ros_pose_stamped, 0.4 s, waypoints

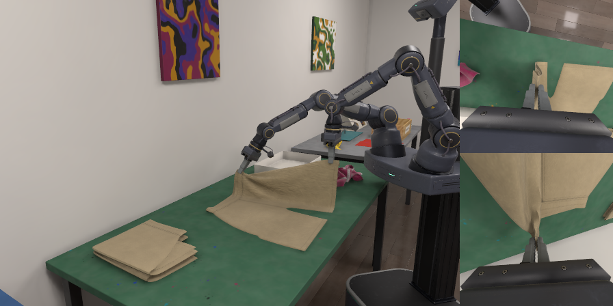R 789 -216 920, 54 -3 -84, 59 72 35, 4. L 457 33 1013, 3 4 -100, 66 75 5, 6. Base. Camera 1172 1364 1416, -20 -95 -24, -98 21 -2
right_pose: {position: {x: 0.7890, y: -0.2158, z: 0.9197}, orientation: {x: 0.360, y: 0.890, z: 0.089, w: 0.266}}
right_gripper: {position: 0.0044}
left_pose: {position: {x: 0.4569, y: 0.0327, z: 1.0126}, orientation: {x: 0.355, y: 0.934, z: 0.025, w: 0.008}}
left_gripper: {position: 0.0061}
base: {forward: 0.0000, left: 0.0000, turn_left: 0.000}

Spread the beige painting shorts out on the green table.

right_pose: {position: {x: 0.8050, y: -0.1981, z: 0.9285}, orientation: {x: 0.367, y: 0.881, z: 0.103, w: 0.281}}
right_gripper: {position: 0.0000}
left_pose: {position: {x: 0.4874, y: 0.0661, z: 1.0302}, orientation: {x: 0.359, y: 0.933, z: 0.018, w: 0.005}}
left_gripper: {position: 0.0064}
